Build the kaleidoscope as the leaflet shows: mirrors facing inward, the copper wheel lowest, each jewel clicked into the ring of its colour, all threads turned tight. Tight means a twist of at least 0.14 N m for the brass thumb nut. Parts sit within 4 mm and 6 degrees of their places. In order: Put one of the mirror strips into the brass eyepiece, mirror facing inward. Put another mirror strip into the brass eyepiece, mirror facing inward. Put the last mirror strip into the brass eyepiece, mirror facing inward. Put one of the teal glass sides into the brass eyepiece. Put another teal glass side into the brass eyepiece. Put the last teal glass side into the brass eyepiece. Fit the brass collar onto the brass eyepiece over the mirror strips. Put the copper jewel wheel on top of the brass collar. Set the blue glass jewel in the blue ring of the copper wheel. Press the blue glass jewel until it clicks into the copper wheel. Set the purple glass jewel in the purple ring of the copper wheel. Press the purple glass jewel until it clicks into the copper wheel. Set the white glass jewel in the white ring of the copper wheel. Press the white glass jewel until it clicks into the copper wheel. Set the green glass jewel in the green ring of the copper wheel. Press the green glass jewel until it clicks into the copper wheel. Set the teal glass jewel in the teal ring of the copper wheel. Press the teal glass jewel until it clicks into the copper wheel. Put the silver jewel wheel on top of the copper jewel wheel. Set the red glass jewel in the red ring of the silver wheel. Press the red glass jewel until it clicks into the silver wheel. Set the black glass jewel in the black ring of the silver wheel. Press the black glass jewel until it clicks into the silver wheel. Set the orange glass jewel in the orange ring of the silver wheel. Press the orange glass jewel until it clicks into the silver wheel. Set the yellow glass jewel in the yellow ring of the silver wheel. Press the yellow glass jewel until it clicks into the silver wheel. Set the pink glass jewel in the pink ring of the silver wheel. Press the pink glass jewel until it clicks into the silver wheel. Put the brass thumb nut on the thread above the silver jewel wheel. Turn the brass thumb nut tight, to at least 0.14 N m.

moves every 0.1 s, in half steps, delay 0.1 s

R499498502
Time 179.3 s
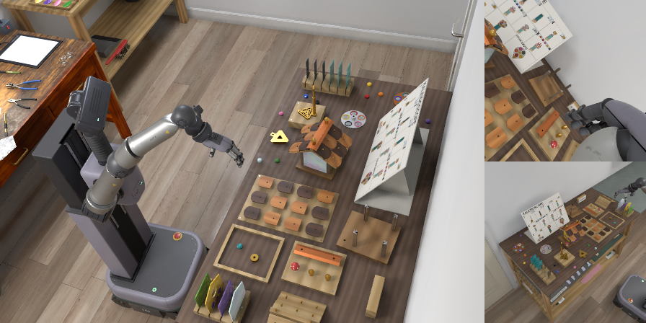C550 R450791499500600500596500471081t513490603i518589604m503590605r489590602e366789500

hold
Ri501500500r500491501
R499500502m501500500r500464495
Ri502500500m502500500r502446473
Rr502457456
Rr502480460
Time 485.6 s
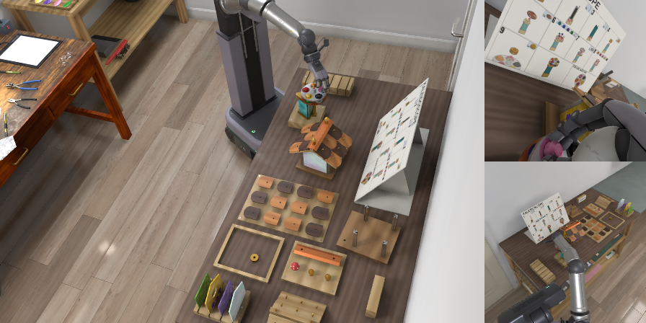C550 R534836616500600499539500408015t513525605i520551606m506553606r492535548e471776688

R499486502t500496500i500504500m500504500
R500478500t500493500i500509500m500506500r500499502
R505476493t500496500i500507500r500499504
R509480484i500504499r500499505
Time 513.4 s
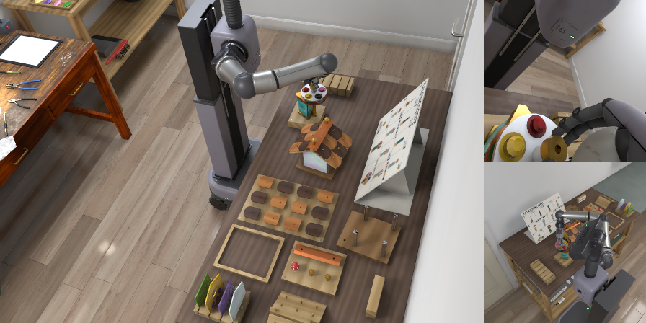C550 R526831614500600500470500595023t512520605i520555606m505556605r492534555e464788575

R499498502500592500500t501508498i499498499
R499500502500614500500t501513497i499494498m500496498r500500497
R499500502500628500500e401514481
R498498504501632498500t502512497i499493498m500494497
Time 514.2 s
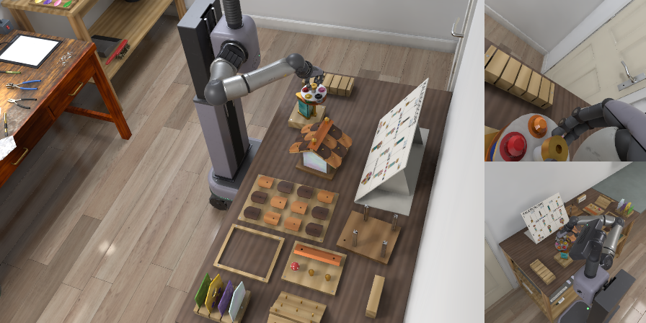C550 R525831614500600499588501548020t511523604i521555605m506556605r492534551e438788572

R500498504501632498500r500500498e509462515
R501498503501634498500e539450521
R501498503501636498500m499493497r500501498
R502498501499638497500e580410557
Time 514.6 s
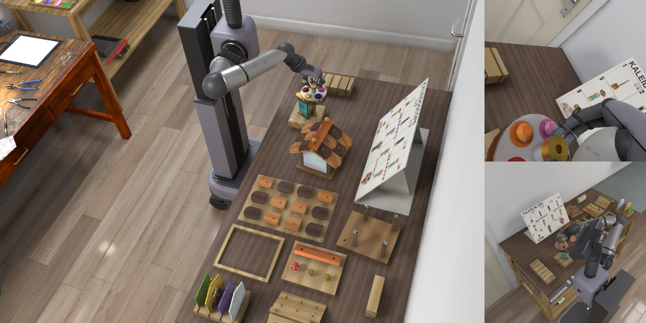C550 R525831614499600501596501473020t511523604i520556605m505556605r492534549e442780575

R501498503498638499500
R501498503498638499500
R501498503498636499500m500494498r500501499e601430588
R501498503498636499500
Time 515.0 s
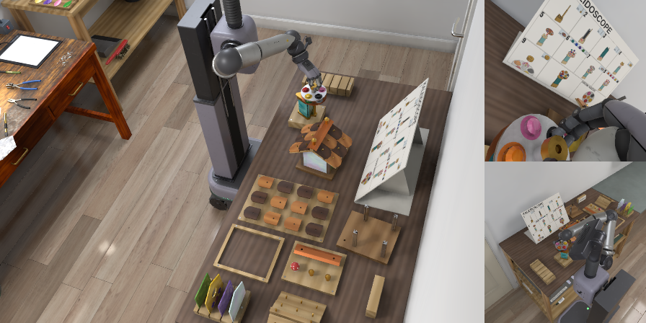C550 R526831614500600501547501412020t512523604i520556605m505556605r492535548e458764589

R501498503498636499500
R501498503500636500500
R499498502500634500500e567482577
R499500502499632502500e555474594
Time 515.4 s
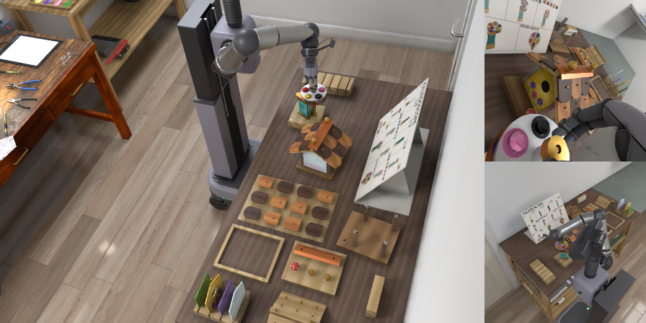C550 R526831614500600501479501402020t512523604i520555605m505556605r492536547e469760599

R499498502497618501500e542472604
R501498503498598499500e532476597
R501498503499564497500
Rt503512497m500496498e509492534
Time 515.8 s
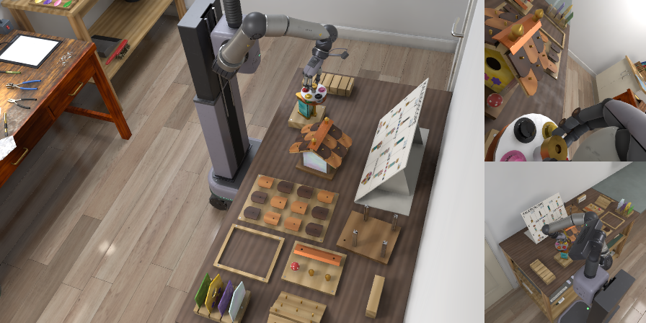C550 R526831614500600500420500440020t512523604i520555605m505555605r492536547e478755617

R499498502t503509498i499493498m500497499
R499498502500502500500
hold
hold
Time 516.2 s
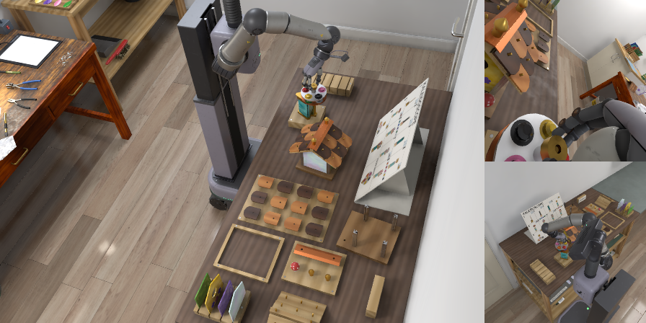C550 R526831614500600500417500444021t512523604i520556605m505556605r492536547e479755619

R501498503500494500500t502506499i499496499m500498499
R501498503500488500500t500501500i500499500m500499500
R501498503500480500500t500499500i500501500m500501500
R501498503500472500500t500497500i500502500m500503500
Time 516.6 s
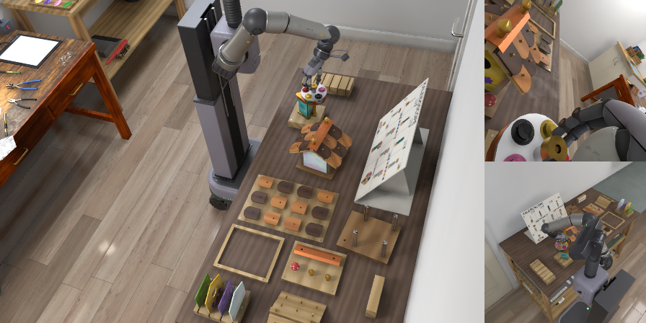C550 R526831614500600500421500439023t512522605i520557606m505557605r492536547e478754619

R501498503500456500500t500496500i500503500m500504500
R501498503500436500500i500503500e473488492
R498500504500410500500m500502500
R497500503500390500500r500499502e441482470
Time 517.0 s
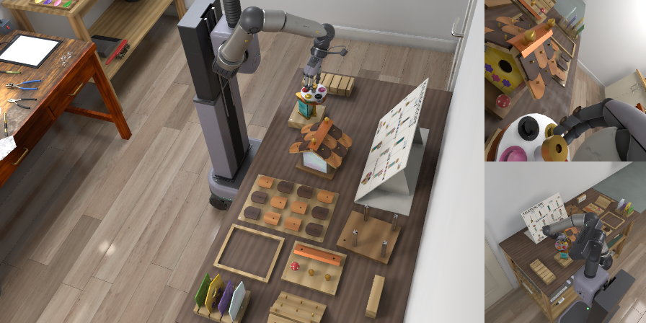C550 R526831614500600500440500420029t512518605i520560606m505560605r492536547e476753619

R497498503500376500500r500499504e428486455
R498498504500370500500r500499504e427508413
R498500504500368500500r500499505e428544366
R499500502500370500500r500499504e429578338
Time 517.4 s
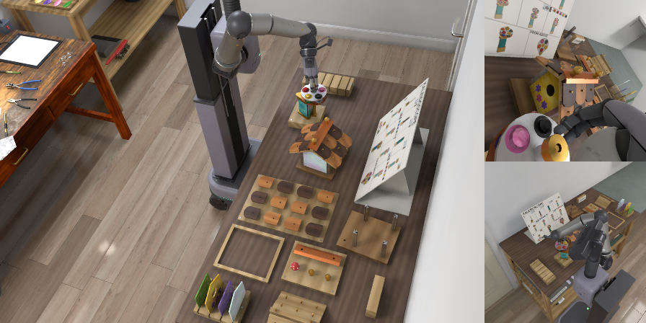C550 R526831615500600500508501400031t512518605i520561606m505561605r492535551e465751612

R501498498499370497500r500499504e423598346
R501498498499370497500e418614364
R499498502499370497500e415622386
R499498502498370499500
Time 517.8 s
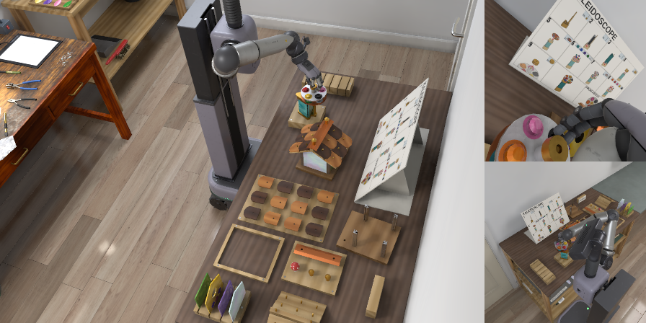C550 R525831614500600501575501434031t512518605i520561606m505561605r492534555e452765586

R500500500498370499500
R500498500498370499500e447598453
R500500500500368500500
R500498500500368500500
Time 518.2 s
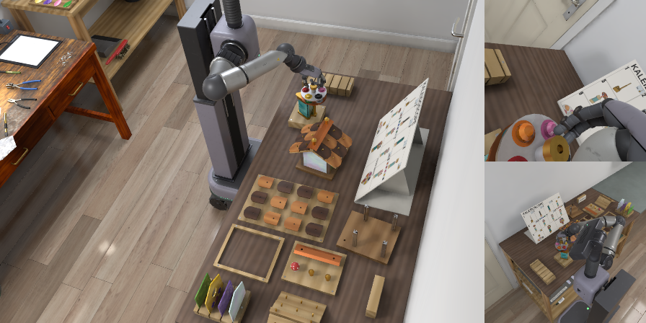C550 R525831615499600500600501505031t512518605i520561606m505561605r492534555e440784573

R503500499501368498500
R503498499499368497500
R502498501501368498500
R501498503501366498500
